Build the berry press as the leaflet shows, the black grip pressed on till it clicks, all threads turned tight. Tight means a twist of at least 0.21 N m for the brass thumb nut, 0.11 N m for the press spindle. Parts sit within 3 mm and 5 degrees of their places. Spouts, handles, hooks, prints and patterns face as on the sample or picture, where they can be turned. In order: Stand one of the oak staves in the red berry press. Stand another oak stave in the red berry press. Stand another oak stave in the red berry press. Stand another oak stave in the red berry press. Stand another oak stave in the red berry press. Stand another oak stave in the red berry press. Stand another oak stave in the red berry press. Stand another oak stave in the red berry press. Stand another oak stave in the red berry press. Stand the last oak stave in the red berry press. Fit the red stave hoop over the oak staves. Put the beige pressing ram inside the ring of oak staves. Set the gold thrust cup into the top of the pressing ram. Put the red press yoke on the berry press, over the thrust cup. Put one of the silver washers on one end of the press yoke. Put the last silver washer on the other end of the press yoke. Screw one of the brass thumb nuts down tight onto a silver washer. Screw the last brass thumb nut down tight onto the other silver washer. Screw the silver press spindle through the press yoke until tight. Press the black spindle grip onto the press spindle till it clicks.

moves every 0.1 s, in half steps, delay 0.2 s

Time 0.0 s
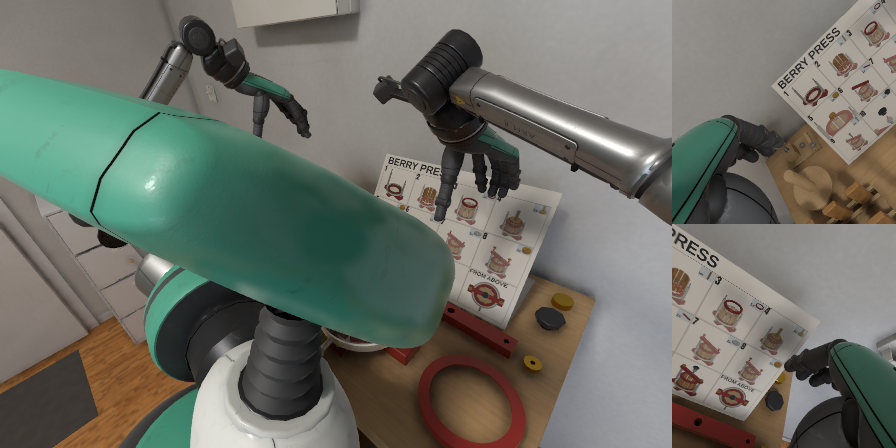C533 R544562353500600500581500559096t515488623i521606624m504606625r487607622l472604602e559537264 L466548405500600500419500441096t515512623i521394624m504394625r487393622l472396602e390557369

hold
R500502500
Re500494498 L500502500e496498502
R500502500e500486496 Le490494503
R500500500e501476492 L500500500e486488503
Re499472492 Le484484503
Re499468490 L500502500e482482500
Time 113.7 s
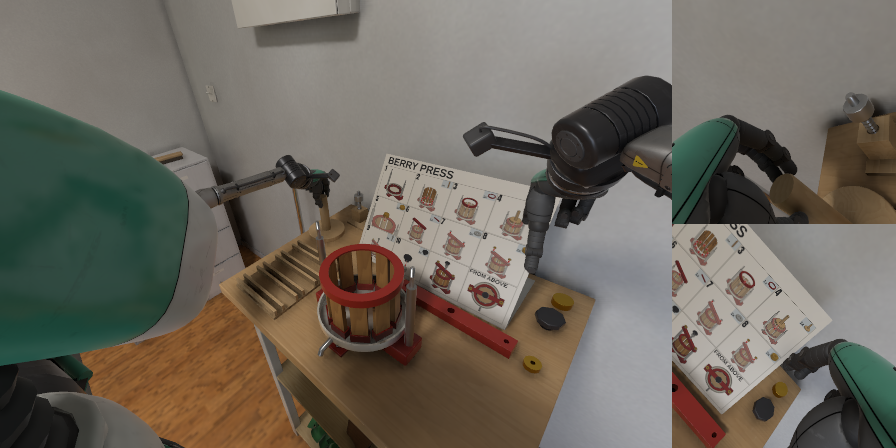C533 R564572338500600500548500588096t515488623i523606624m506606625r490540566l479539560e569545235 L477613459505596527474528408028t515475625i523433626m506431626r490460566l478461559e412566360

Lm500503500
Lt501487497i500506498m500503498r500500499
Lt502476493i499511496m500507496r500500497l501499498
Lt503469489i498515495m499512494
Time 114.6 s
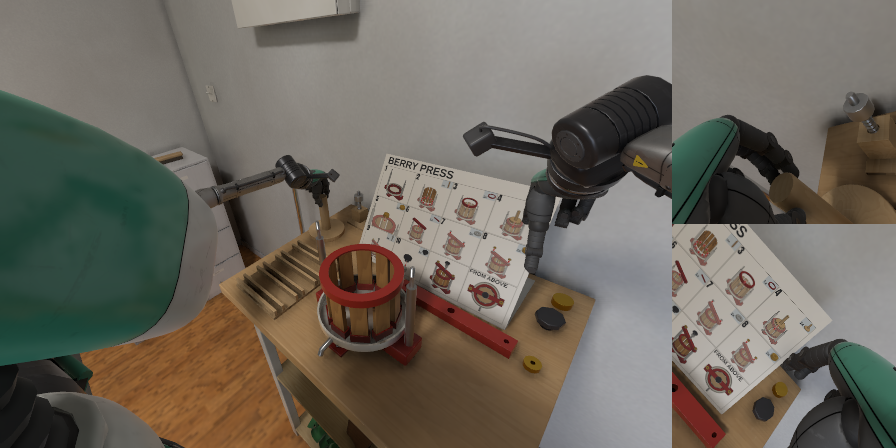C533 R564572338500600500548500588096t515488623i523606624m506606625r490540566l479539560e569545235 L477613459505596527474527407023t514473624i524435625m506435625r490460561l479460555e412566360

L500484496500502500500r500499497l500499498
L503470488500504500500l500499498
L509452467500508500500t503479493i498512496r500499498l500499498
L517442441500512502500t503477493m500508497r500499498
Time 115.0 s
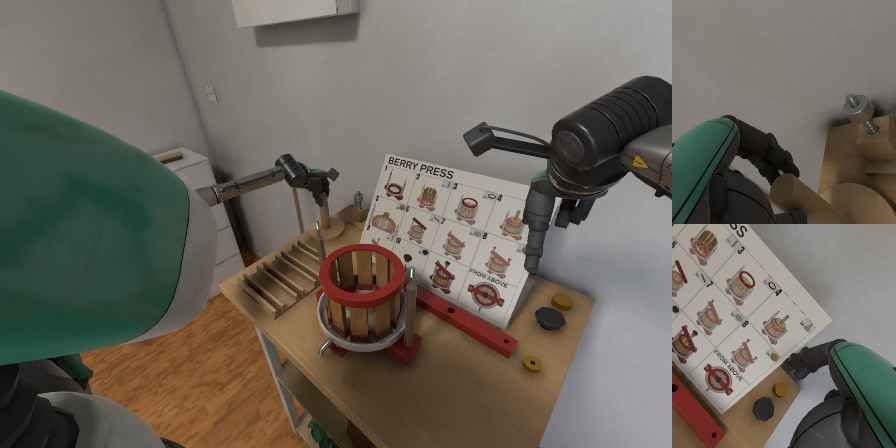C533 R565572338500600500548500588096t515488623i523606624m506606625r490540566l479539560e569545235 L477611458505596527473527408023t515474624i524435626m506435625r490459558l478459553e410565360

L521434424500516502500t503474491i498514495m500510496l500499499
L524430414500520502500t503472490i498515495m500511496r500499499
L526430410498522500500r500498499e448462495
L528430408498524502500t504472490
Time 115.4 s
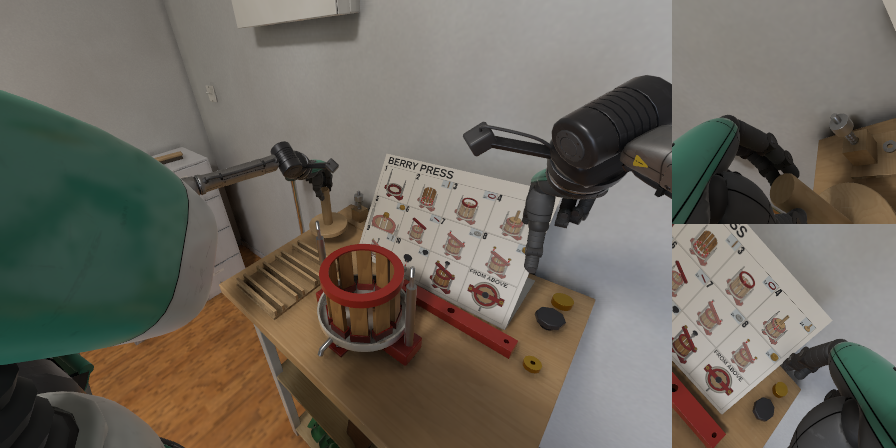C533 R564572338500600500548500588096t515488623i523606624m506606625r490540566l479539560e569545235 L481599444507596526463527411023t514473624i524436626m506436625r490458556l478458551e399559360

L528432408498524502500
L528434408498526502500
L528432408496526502500
L530432408496528502500
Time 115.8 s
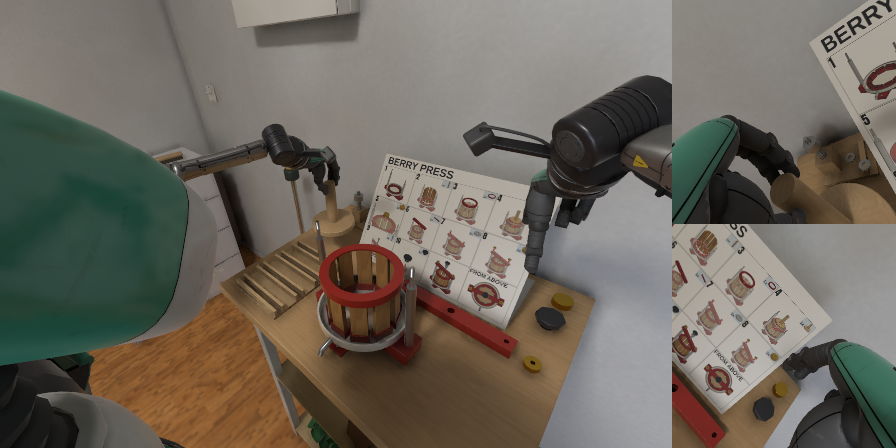C533 R565572338500600500548500588096t515488623i523606624m506606625r490540566l479539560e569545235 L487586426510597524449526418022t514473624i524436626m506436625r490457556l478458551e392552359

L532432409496528502500
L534434411498526502500e503470494
L536438409498526502500e509470495
L539442407498526502500e512474495
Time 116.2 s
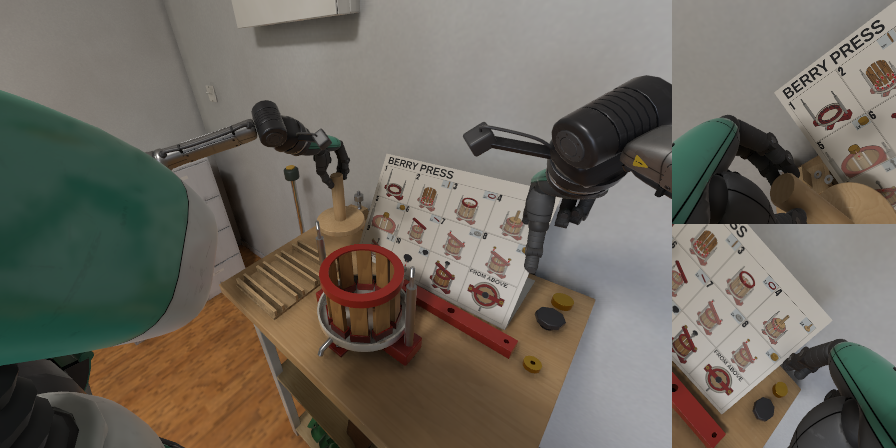C533 R564572338500600500548500588096t515488623i523606624m506606625r490540566l479539560e569545235 L495572405513597520433523430022t515473624i524436626m506436625r490457556l478458551e390547358

L533456401496526500500e506480497
L525470396498524500500e501480494
L514486391498522502500
L508494390498520502500
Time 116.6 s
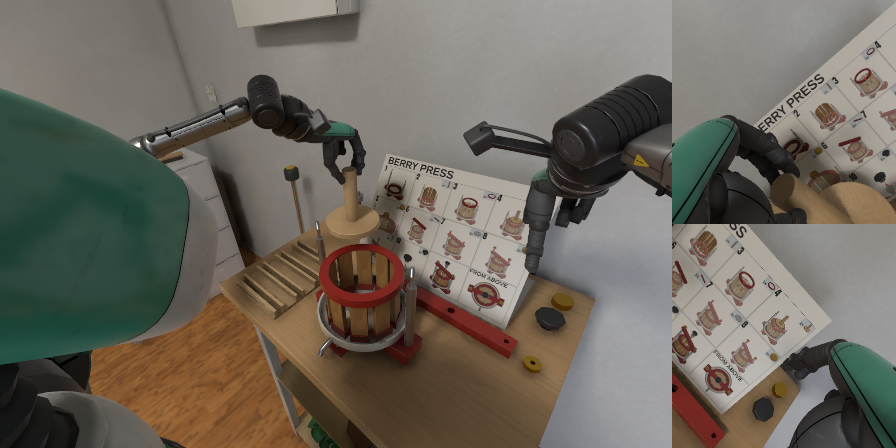C533 R565572338500600500548500588096t515488623i523606624m506606625r490540566l479539560e569545235 L501564385516598516422522442022t515473624i524436626m506436625r490457556l478458551e391543357

L501506404498518502500
L499514420498514500500
L499520448498510500500
L499520472498506500500
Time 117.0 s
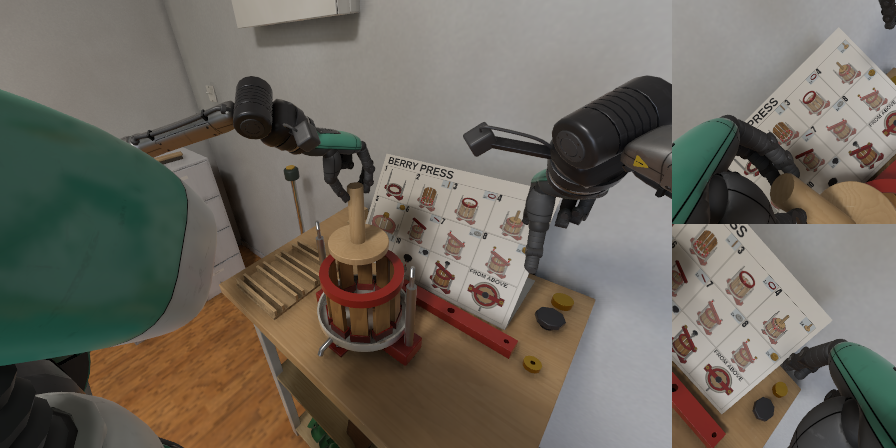C533 R564572338500600500548500588096t515488623i523606624m506606625r490540566l479539560e569545235 L501566366517598513415521451022t515473624i524436626m506436625r490457556l478458551e389542357

hold
L500504498
L500498500
hold
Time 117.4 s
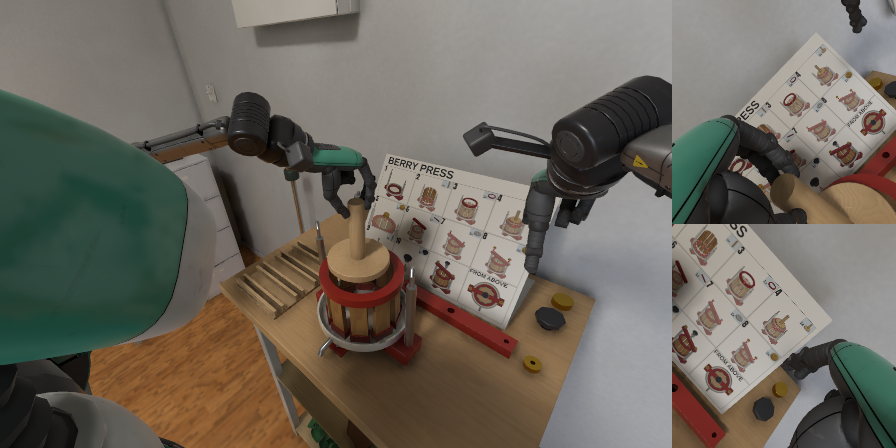C533 R564572338500600500548500588096t515488623i523606624m506606625r490540566l479539560e569545235 L501568364517598512414520453022t515473624i524436626m506436625r490457556l478458551e389544357

L500502500
L500520500500500498500e496502500
L498544500500500496500
L498568502i497516495
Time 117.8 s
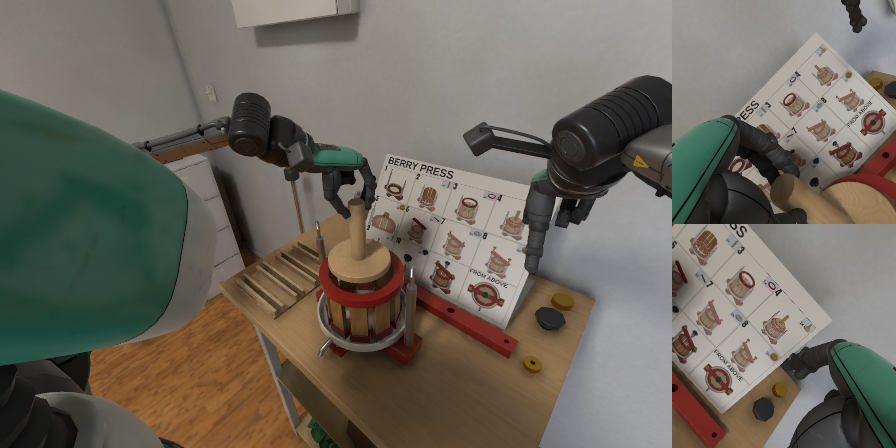C533 R565572338500600500548500588096t515488623i523606624m506606625r490540566l479539560e569545235 L501571364517598512415521452022t515473624i524436626m506436625r490457556l478458551e388544357

L498584502
L500592500
L500592500e495536506
L500586500e500530504
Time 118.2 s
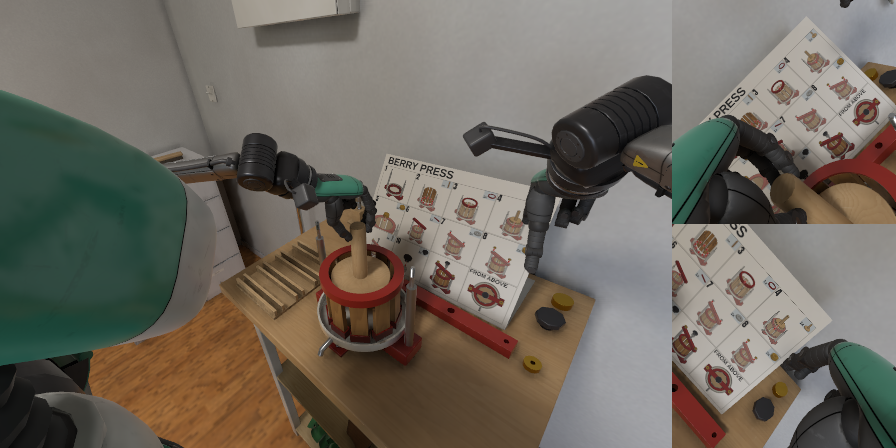C533 R564572338500600500548500588096t515488623i523606624m506606625r490540566l479539560e569545235 L501588364518598512415522453022t515473624i524436626m506436625r490457556l478458551e386551358

L500578500e498530504
L500558500e502524502
L498540500t503478493i498512496m500508497
L500518500502498500500t501493498i499504499m500503499
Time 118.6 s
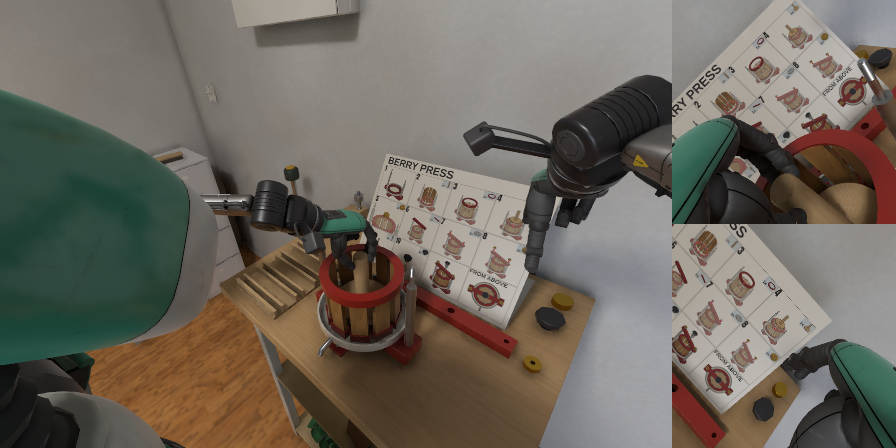C533 R564572338500600500548500588096t515488623i523606624m506606625r490540566l479539560e569545235 L501603364518598512414522453023t515473624i524436626m506436625r490457556l478458551e386557359

Lt500501500i500499500m500499500
L500504498t500501500i500499500m500499500
Lt500501500i500498500m500498500
Lt500502500i500498500m500498500
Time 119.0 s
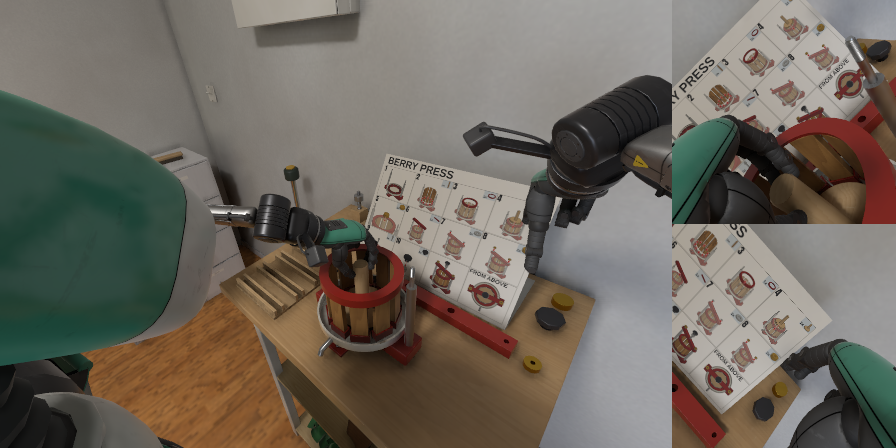C533 R564572338500600500548500588096t515488623i523606624m506606625r490540566l479539560e569545235 L501605364518598513415522452026t514475624i524434626m506434625r490457556l478458551e387558359

Lt500505500i500494500m500495500r500501501l500501501
Lt501509500i500490500m500490500r500501502l500500503
Lt501506500m500492500r500502506l500501504
Li500496500r500501504l501503504
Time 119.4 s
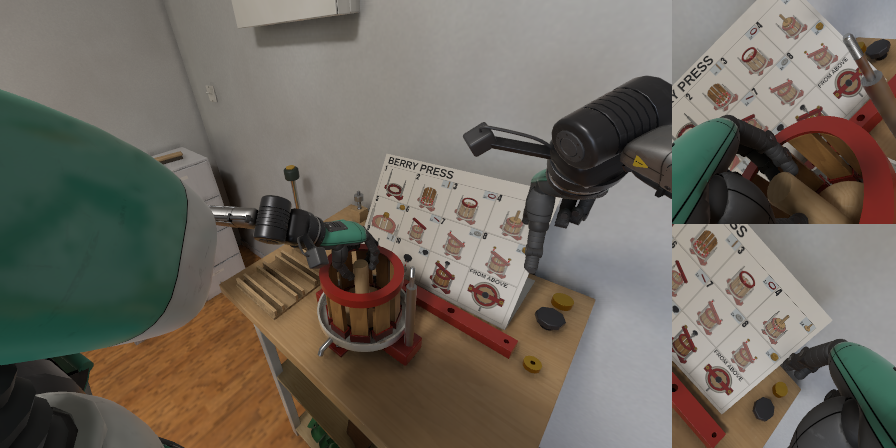C533 R564572338500600500548500588096t515488623i523606624m506606625r490540566l479539560e569545235 L501605364518598513415522452037t515480624i524427626m506428625r490458557l478459552e387558359

Lr500501506l501502505
Lr500501505
R498500500500500502500
R492502499501502506500 Ll500500501
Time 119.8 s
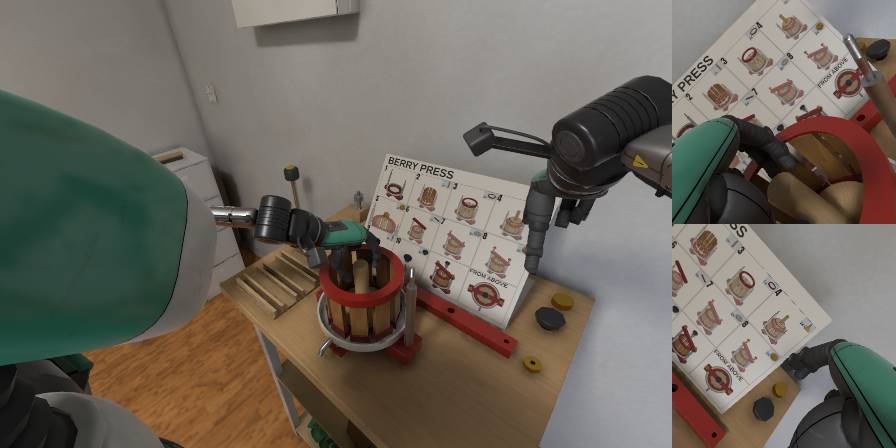C533 R564572338500600500548500588096t515488623i523606624m506606625r490540566l479539560e569545235 L501605364518598513415522452045t515483624i524423626m506423625r490460564l479461558e387558359

R484506501501502512500 Lt500499500
R474510500502504520500
R466512501501506528500e500502496
R458514500501510536500e501502492
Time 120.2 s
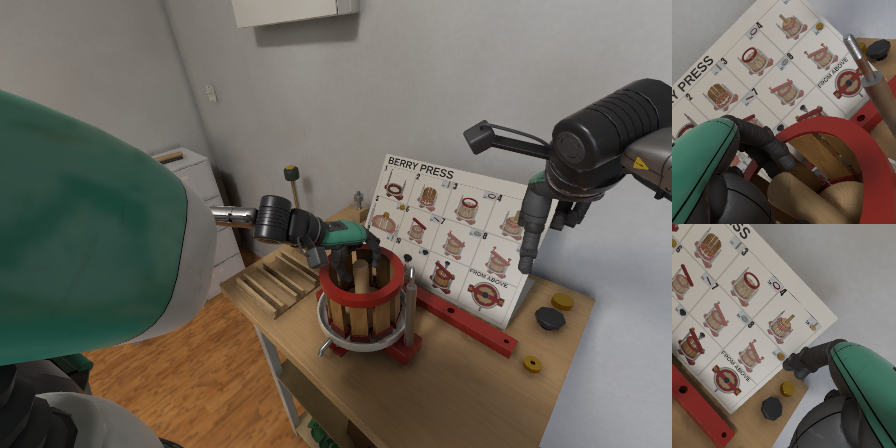C533 R560574338489599501550504587096t515488623i523606624m506606625r490540566l479539560e569546235 L501605364518598513415522452044t515483624i524423626m506423625r490460565l478461559e387558359

R452512500502512542500e500502496 L498498500
R444510499501514550500e501504492
R438506498499518556500e501504490
R434502498496520562500e501506492
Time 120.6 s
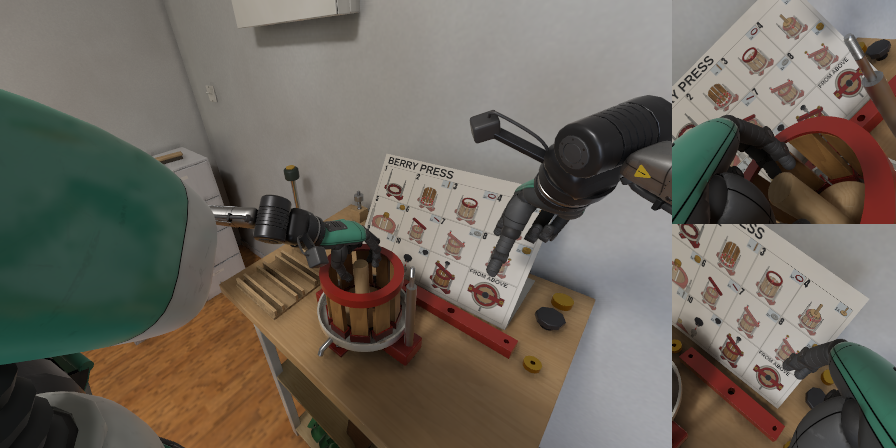C533 R550576338464593504553517583096t515488623i523606624m506606625r490540566l479539560e569546233 L501605364518598513415522452044t515483624i524423626m506423625r490460565l478461559e386558359

R432492498494524570500e501506490
R430486498491528576500e501508488
R432474500487532581500e501506488
R438466502482534587500e501508488
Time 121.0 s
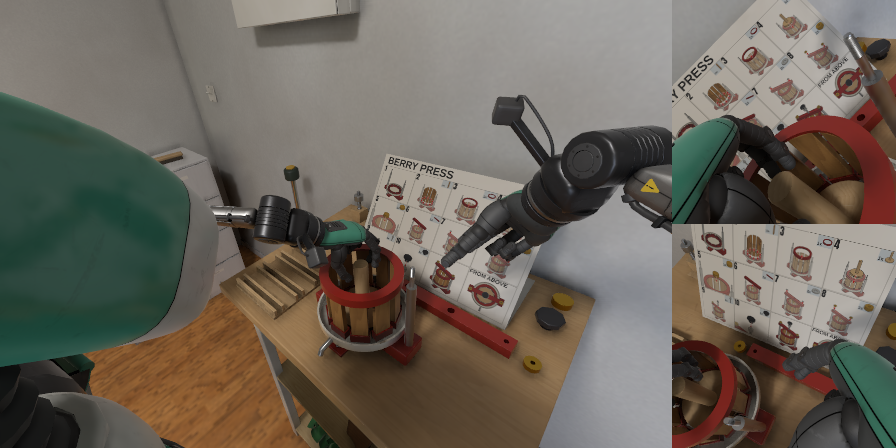C533 R533573338422561512550550571096t515488623i523606624m506606625r490540566l479539560e569547231 L501605364518598513415522452044t515483624i524423626m506423625r490460565l478461559e386558359

R447456505478536592500e501510488
R457452508471538598500e501512486
R470442515467540601500e501510488
R488436527464544607500e501510492 L500498500
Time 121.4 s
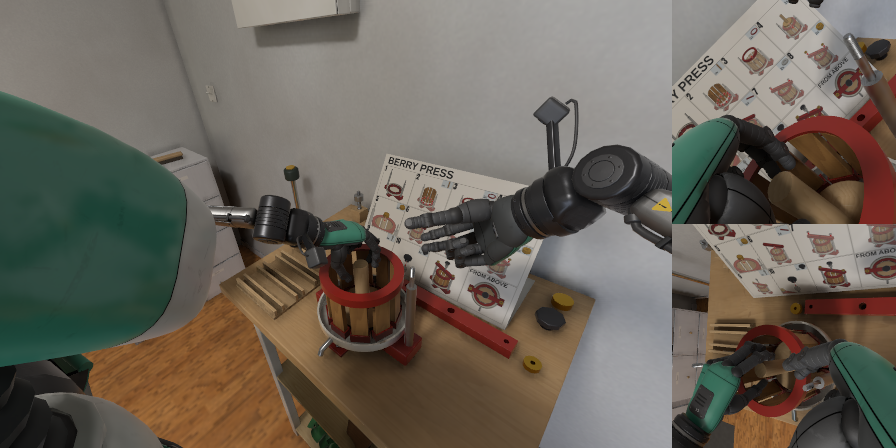C533 R523564340405514527526581552096t515488623i523606624m506606625r490540566l479539560e569549229 L501605364518598513415522452044t515483624i524423626m506423625r490460565l478461559e386558359

R504434545464550613500e502514498
R526436567463556617500e502512504
R545442580465560617500e505514514
R561456582463562615500e506514521
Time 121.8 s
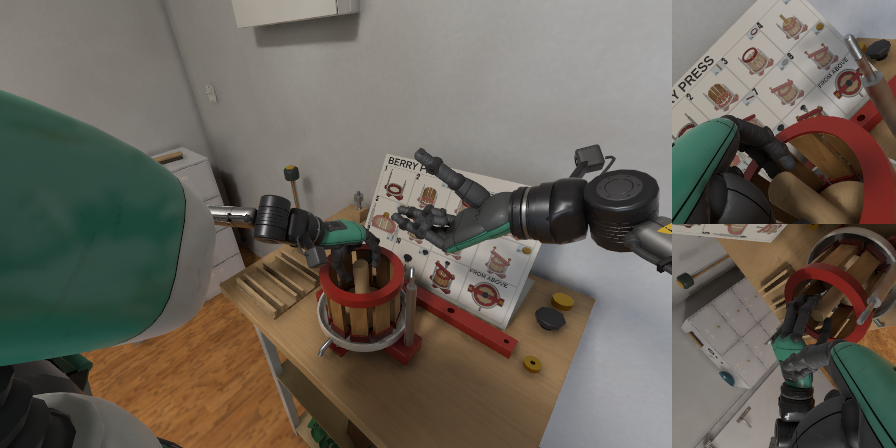C533 R524548350433457561470590530096t515488623i523606624m506606625r490540566l479539560e570551228 L501605364518598513415522452044t515483624i524423626m506423625r490460565l478461559e387558359

R572470573461560615500e502516520
R575486557459556619500e502522520
R575502541459554623500
R570510524459550625500
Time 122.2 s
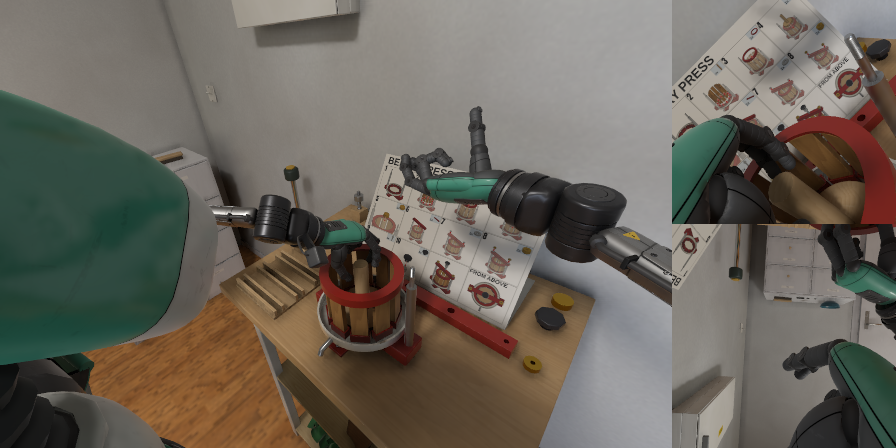C533 R543542367515457589418544535096t515488623i523606624m506606625r490540566l479539560e570554233 L501605364518598513415522452044t515483624i524423626m506423625r490460565l478461559e387558359

R563512510462548627500
R551504495469544626500
R538500481475542622500
R527498472479542617500e501512510
